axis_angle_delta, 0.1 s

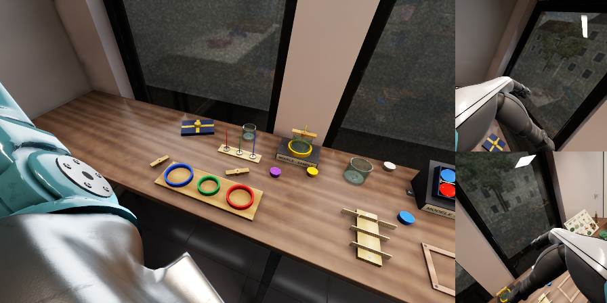R 433 -66 1412, 38 80 -47, 90 -44 -2, 96, tips 15 -12 123, 21 106 124, 4 106 125. L 402 455 1475, 95 4 -30, 2 -100 -6, 96, tips 15 12 123, 21 -106 124, 4 -106 125. Base. Head 48 42. Camera 112 62 1405, 50 55 -67, 74 -67 0

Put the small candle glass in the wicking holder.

right position: 0.0 0.0 0.0
left position: 1.1 5.1 -0.6; rotation: -0.74 0.67 0.00 0.5
head: -0.1 0.0
